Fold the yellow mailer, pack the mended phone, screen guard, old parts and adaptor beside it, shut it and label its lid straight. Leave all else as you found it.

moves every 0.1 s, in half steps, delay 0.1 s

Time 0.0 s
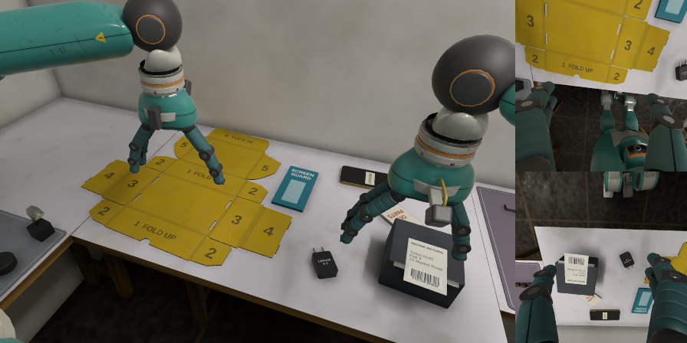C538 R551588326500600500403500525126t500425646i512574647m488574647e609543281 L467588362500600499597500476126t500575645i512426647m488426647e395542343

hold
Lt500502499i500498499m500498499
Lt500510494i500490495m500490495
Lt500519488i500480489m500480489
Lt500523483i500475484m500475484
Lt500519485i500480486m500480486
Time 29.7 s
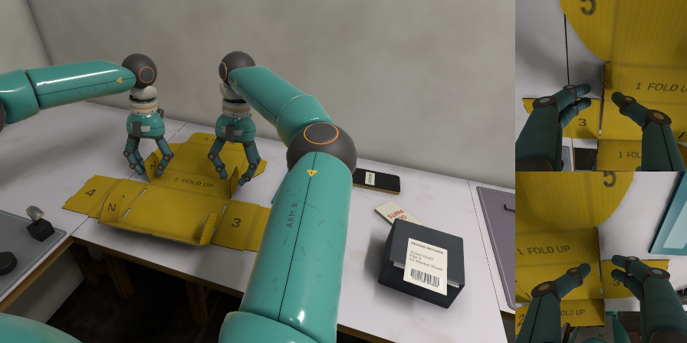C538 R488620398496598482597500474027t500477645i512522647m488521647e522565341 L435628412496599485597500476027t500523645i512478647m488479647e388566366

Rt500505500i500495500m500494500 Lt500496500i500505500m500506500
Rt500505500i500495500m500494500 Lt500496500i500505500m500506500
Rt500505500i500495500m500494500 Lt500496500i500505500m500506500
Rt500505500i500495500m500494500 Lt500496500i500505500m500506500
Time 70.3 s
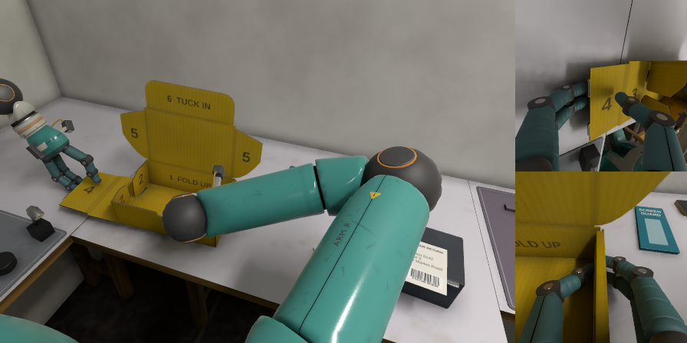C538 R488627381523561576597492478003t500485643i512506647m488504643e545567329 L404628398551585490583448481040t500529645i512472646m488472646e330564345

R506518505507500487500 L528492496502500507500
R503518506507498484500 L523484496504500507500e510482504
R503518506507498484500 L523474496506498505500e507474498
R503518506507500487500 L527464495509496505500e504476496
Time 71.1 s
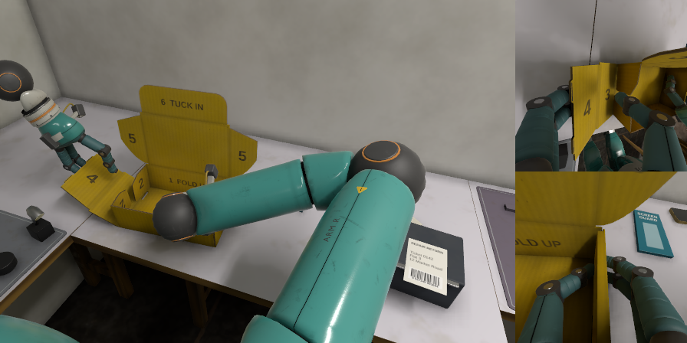C538 R487627382528560575596482478003t500485643i512507647m488504643e541566332 L417614395544589509588458479041t500529645i512471646m488471646e332555344

L546466491524488501500
L549472491524490498500i500503500m500501500
L552478491521492495500
L555484491515492492500m500502501
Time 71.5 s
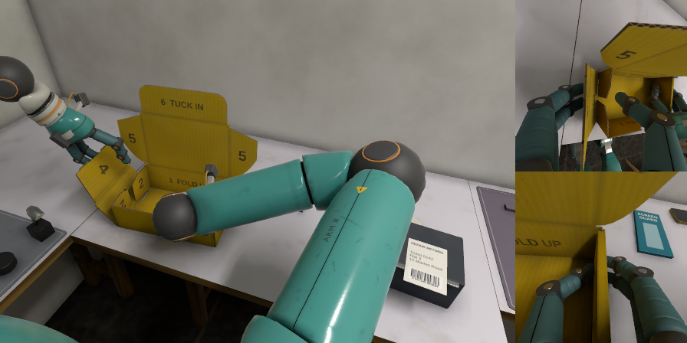C538 R487627382528560575596482478003t500485643i512507647m488504643e541566332 L427607393544585528590461479040t500529645i512472647m488471646e334551345

L556488489510494493500e525486515
L552496491504496490500i500500501e525488515
L548504493501498487500i500499500
L541508494499498486500
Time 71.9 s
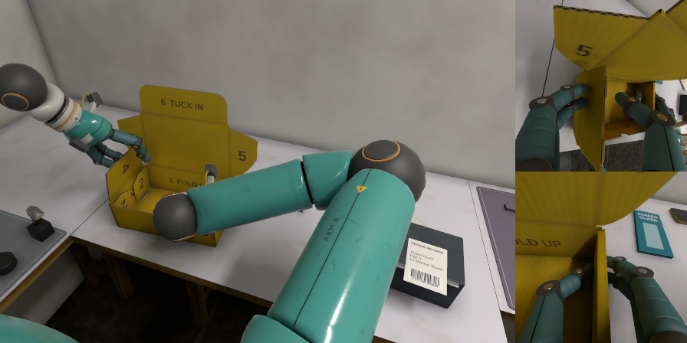C538 R487627382528560575596482478003t500485643i512507647m488504643e541566332 L437605390548581533588456480039t500529645i512473647m488472647e338549347

L535510494497500486500
L527510498497502489500m500506499
L514508499m500509499
L504506501m500507499
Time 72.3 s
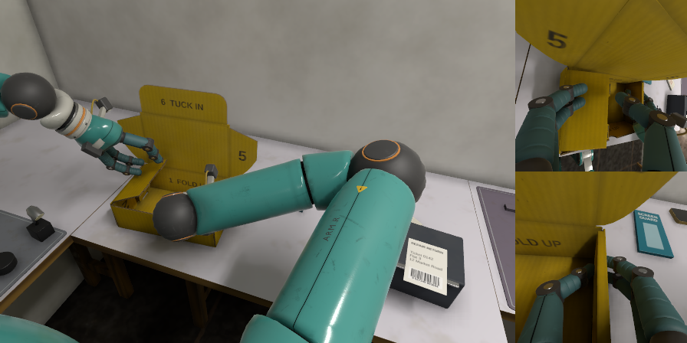C538 R487627382528560575596482479003t500485643i512507647m488504643e541566332 L443606389554577532584449480041t500529645i512472647m488471647e341550349

hold
Lm500503499
Lt500492500i500508500m500509500
L499504504500500497500t500488500i500512500m500511500
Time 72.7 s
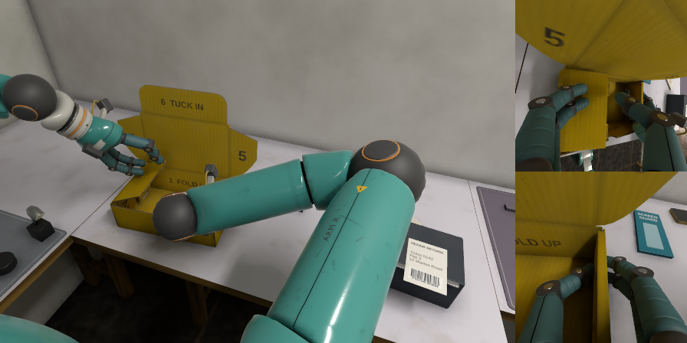C538 R487627382528560575596482479003t500485643i512507647m488504643e541566332 L443606389555577532584449480038t500529645i512472647m488475646e341551349

L496506504498500496500t500488500i500512500m500509500
L493506504498500493500t500494498i500505499m500504499
L492506506497500492500t500486494i500512496m500511496
L489506506497500492500t500480491i500516494m500516494
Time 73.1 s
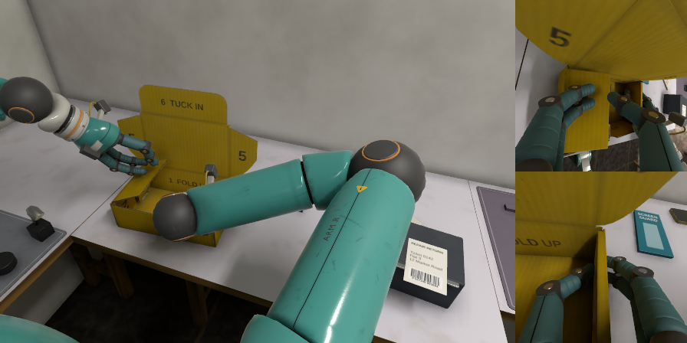C538 R487627382528560575596482479003t500485643i512507647m488504643e541566332 L442607389558575531581445481013t500516644i512485646m488486645e338552348

L489506506498500490500t500484494i500513495m500513496
L490506505498500490500t500493498i500507498m500507499
L490506505500500500500t500513506i500490504m500489505
L493508504503500514500t500513506m500489505
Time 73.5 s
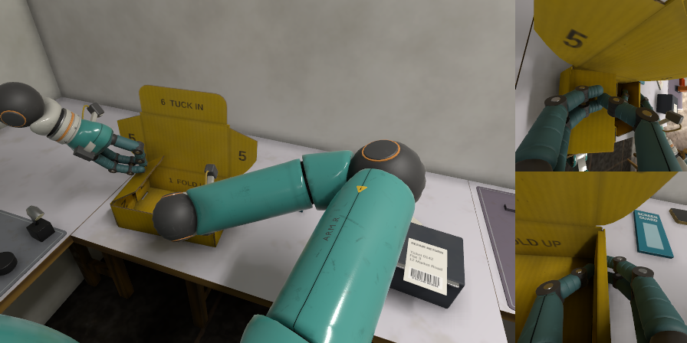C538 R487627382528560575596482479003t500485643i512507647m488504643e541566332 L440608390561573531579441481000t500505640i512494643m488496643e335554346

L496510504505500530500m500489504
L499510504509500541500m500490503e550468522
L500510503510500542500m500491503e556464522
L500508503508498538500m500491503
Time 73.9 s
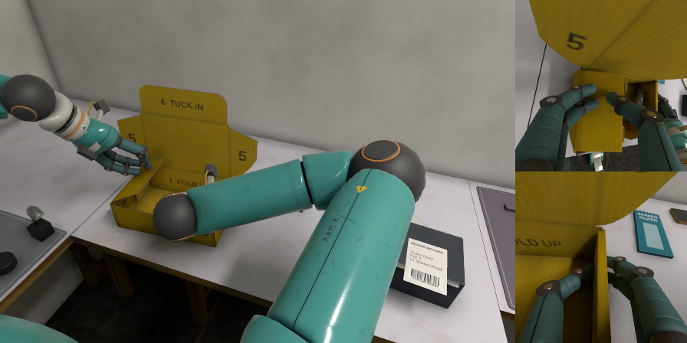C538 R487627382528560575596482479003t500485643i512507647m488504643e541566332 L439609390541584536591465478013t500516645i512485646m488488645e343548350

L499508504505498527500m500492502
Lm500496501
Lm500502499
Lm500504499
